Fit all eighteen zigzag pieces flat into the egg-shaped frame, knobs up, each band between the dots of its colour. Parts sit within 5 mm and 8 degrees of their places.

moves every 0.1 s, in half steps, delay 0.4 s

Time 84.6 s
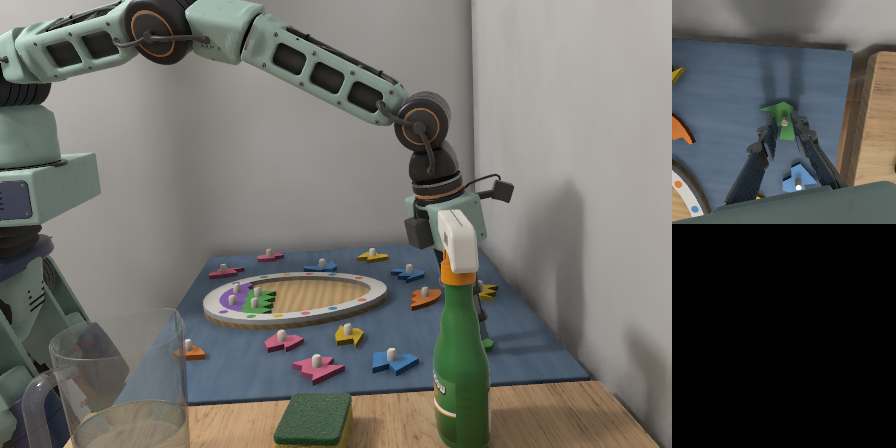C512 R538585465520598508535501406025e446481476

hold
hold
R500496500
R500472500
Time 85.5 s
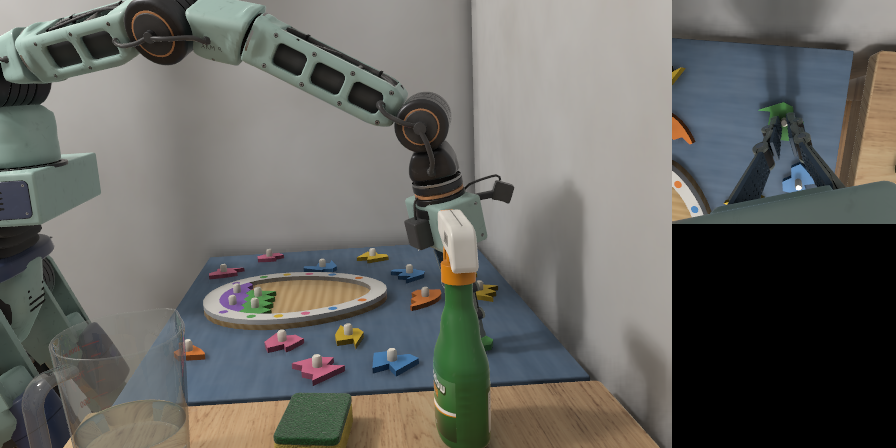C512 R538582465520598508535501406012e445476476

R414498590500576502500
R412500590500576502500
R412500586500574502500
R414500586502576502500
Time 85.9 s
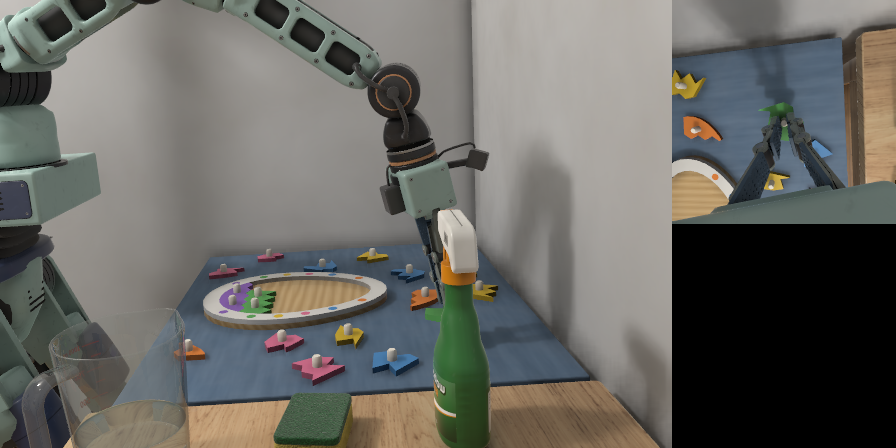C512 R528574475522597501505501400012e441452485

R414500588502576502500
R414502588500574502500
R414500590500576502500
R416500590500576502500e472488607
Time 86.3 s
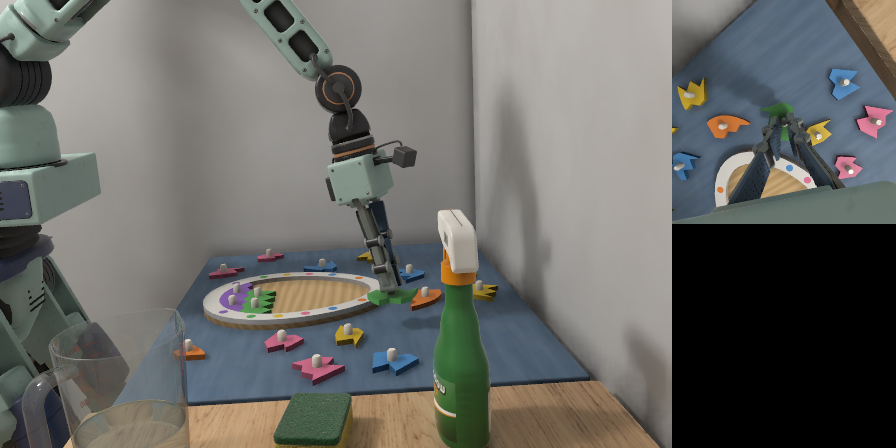C512 R509574494520597489450501413012e439437512

R416502590500574502500e467494596
R416502590502574502500
R414500590502576502500
R418502587502574500500
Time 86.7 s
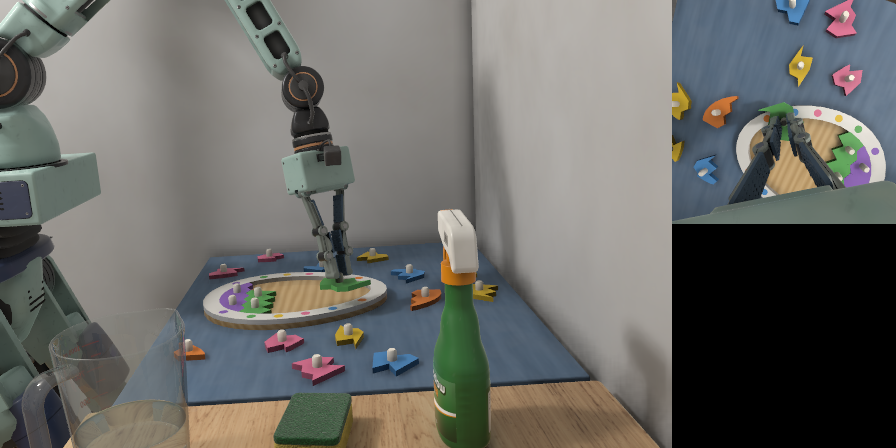C512 R489574513511598481411501454012e434432538

R430514572500562500500
R450522553500544502500
R473516528502524502500
R490506511
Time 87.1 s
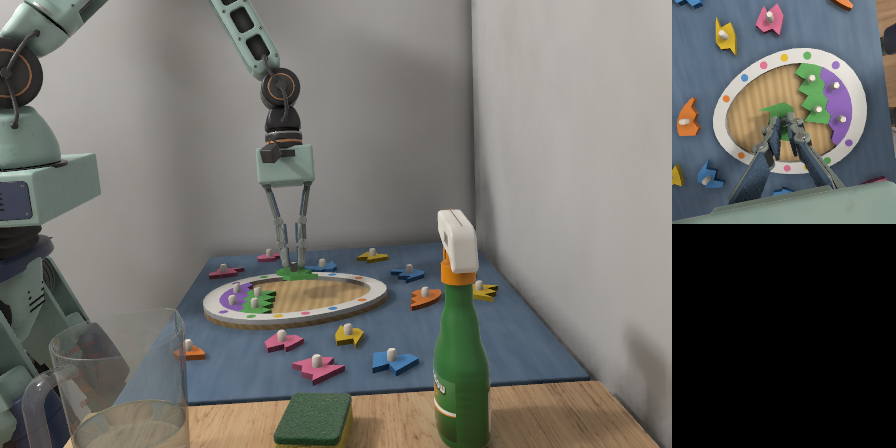C512 R470574532498598480400500509012e425431556

hold
R502500500500500500500
hold
R500502498
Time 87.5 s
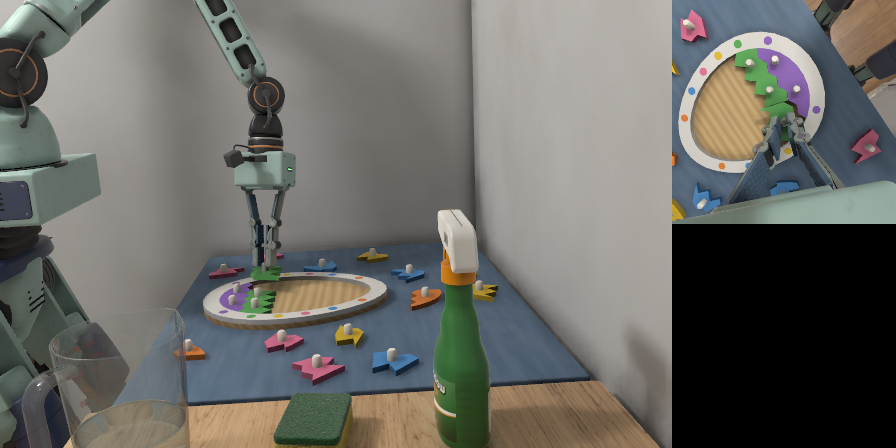C512 R461577542492598481407499536012e423433562

R500516498
R500528498
R502528500
R500522500502500498500
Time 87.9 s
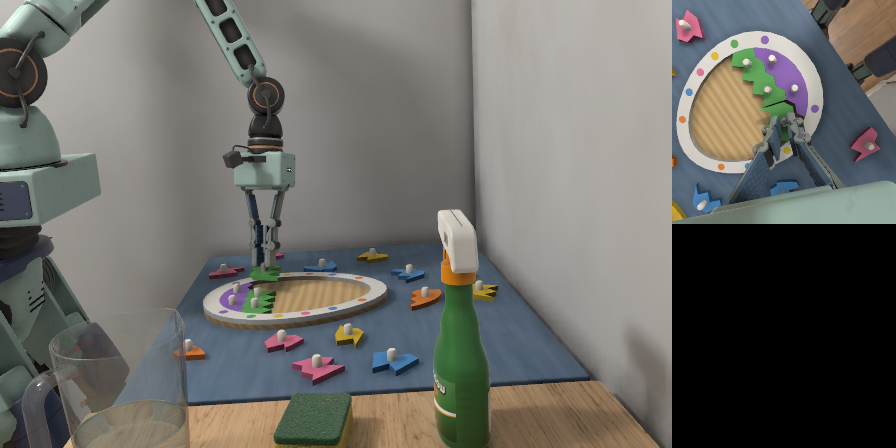C512 R461578542492598481407499536012e423433562

R494514501
R488508500
R492502501
hold
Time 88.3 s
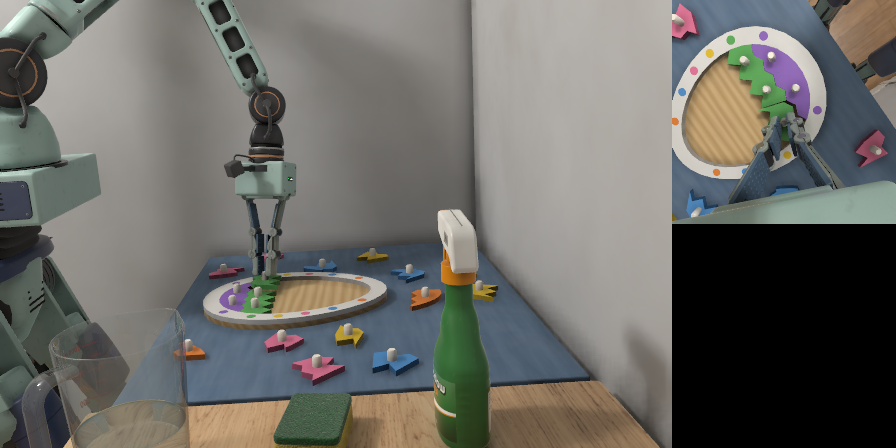C512 R461583542492598481407499536012e426437562

R496502499
hold
R498502500500500502513
R498502500
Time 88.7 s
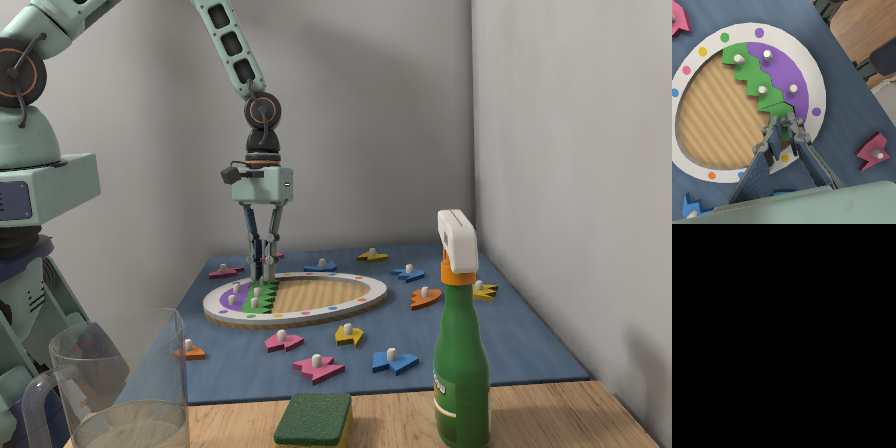C512 R460584542493598482407500536012e426437562

hold
hold
hold
hold
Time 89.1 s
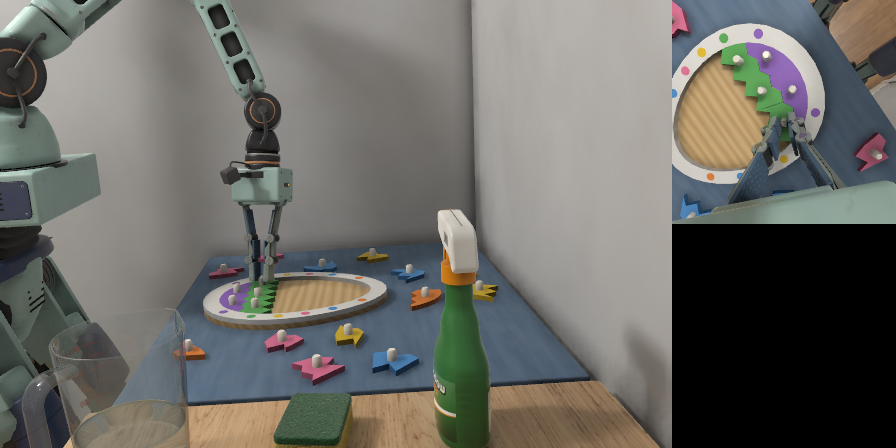C512 R459584542492598482407499536024e427437562

R500478500
R504460501500496500500
R526464502498478500500
R556480502498456500500
R587492503498432502500
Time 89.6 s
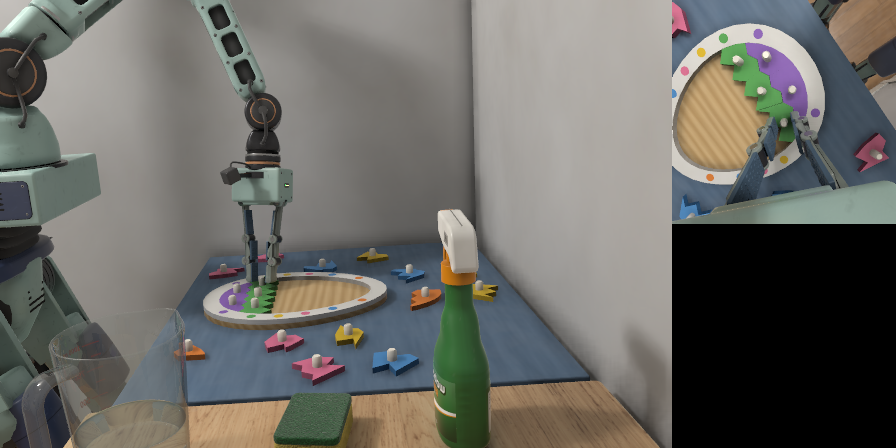C512 R459583542492598482407499536025e426436562

R607498504496414501500
R616500505496404499500
R616500507496404497500
R618500506498404498500
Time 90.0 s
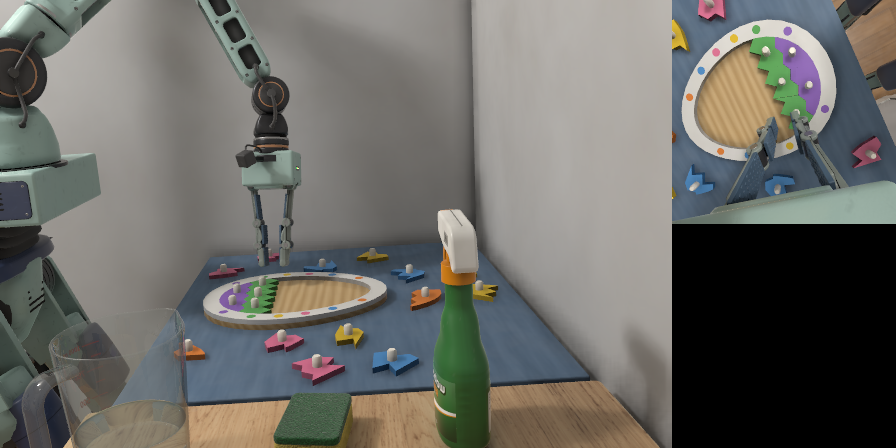C512 R470577542498598479400499506025e425434560

R616502507498406498500
R618502506499404496500
R614502507501404496500
R616500507501404496500
